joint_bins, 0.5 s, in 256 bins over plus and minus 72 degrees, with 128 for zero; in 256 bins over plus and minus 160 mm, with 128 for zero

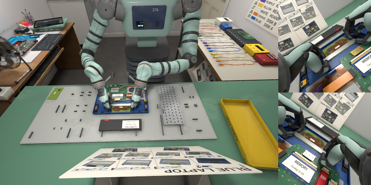R joints 18 36 -15 108 59 -75 52, 492 -212 8, -1 33 -95, 100 6 1, 3, tips 14 28 90, 15 50 92, 5 37 59. L joints 49 9 -54 87 34 -84 100, 491 -106 8, 0 -32 -95, -100 3 -1, 3, tips 15 -28 90, 15 -50 92, 5 -37 59. Torso joints 241. Base. Camera 928 -59 581, -68 -1 -73, 1 100 -1

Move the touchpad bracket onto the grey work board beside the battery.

129 129 128 129 129 126 130 0 128 128 128 128 128 128 128 128 126 128 128 129 129 129 126 128 0 128 129 129 128 127 129 128 128 126 128 128 128 128
